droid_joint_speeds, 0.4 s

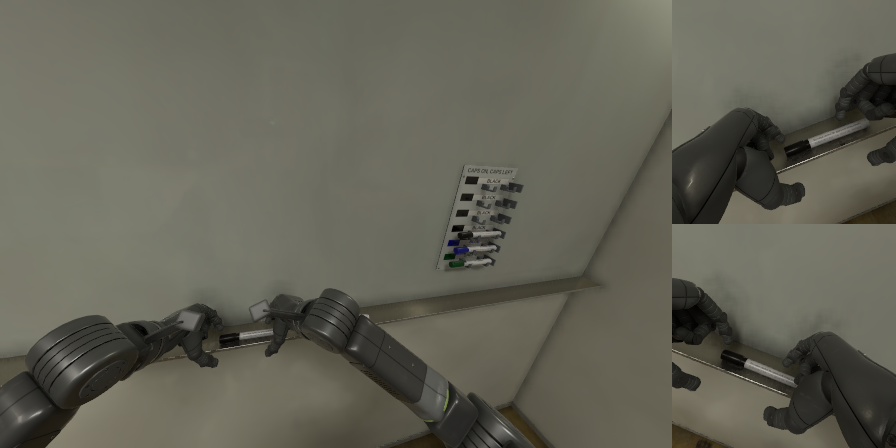R joints 70 23 -45 108 31 -80 63, 614 -24 829, 18 41 -90, 98 -1 19, 38, tips 15 10 124, 15 83 125, 6 43 73, -10 40 65, -21 39 58. L joints 66 29 -38 110 37 -78 55, 615 80 829, 17 -41 -90, -98 1 -19, 39, tips 15 -10 124, 15 -84 126, 7 -44 73, -10 -40 64, -21 -39 58. Torso joints 123. Base. Head -17 6. Camera 226 -26 1231, 89 -29 -35, -28 -96 8

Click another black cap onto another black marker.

[-0.02, 0.27, 0.01, 0.18, 0.06, -0.11, -0.10, 0.58, 0.000, 0.000, 0.000, 0.000, 0.000, 0.000, 0.000, 0.002, 0.003, 0.000, 0.000, 0.000, -0.001, 0.000, 0.004, 0.02, 0.07, -0.08, 0.12, -0.10, -0.18, -0.01, 0.59, 0.000, 0.000, 0.000, 0.000, 0.000, 0.000, 0.000, 0.000, 0.000, 0.000, 0.001, 0.004, -0.001, 0.000, 0.002, 0.001, 0.000, 0.000, 0.000, 0.00, 0.00]
